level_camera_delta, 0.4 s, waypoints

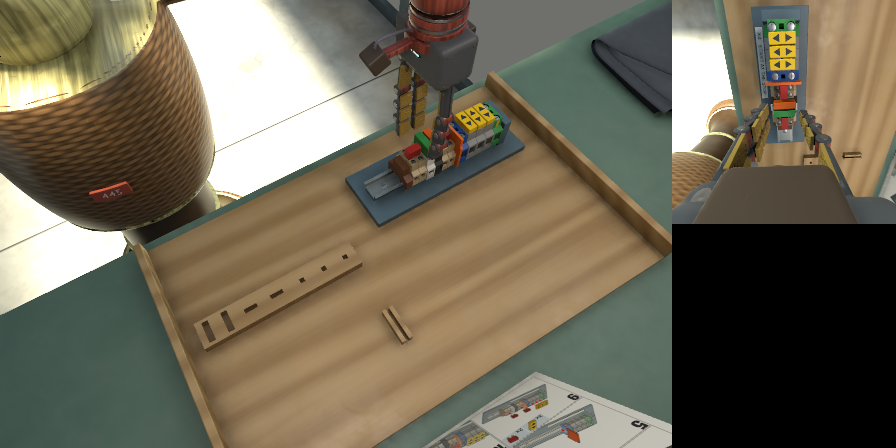R 97 531 451, 2 100 -2, 50 -3 -86, 49. Camera 644, -4 87 50, 100 5 0

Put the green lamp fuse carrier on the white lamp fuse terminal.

R482421506500500501500
